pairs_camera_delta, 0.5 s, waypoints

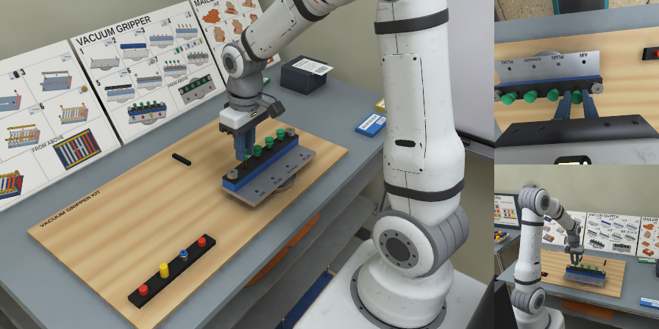R -5 -28 978, 0 80 61, -63 47 -62, 20. Base. Camera 680, 1 -80 -60

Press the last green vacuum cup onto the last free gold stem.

position x=+0 y=+4 z=+2 rotation rx=-0.4 ry=-0.2 rz=+0.1 grip=-20 | base forward=+0 left=+0 turn_left=+0.0
